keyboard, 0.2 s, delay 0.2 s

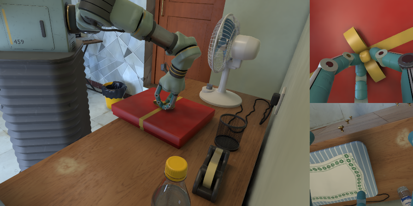R -371 186 324, 0 100 0, 98 0 18, 142, tips 0 -82 147, 71 41 147, -71 41 147. L 57 351 687, -21 95 25, 58 -8 81, 9, tips 0 22 146, 4 -5 145, -8 -5 145. Camera 414, 3 45 89, 100 -6 0

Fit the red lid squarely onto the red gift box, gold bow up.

L> thumb 0 12 4 index 10 -8 6 middle -11 -7 6
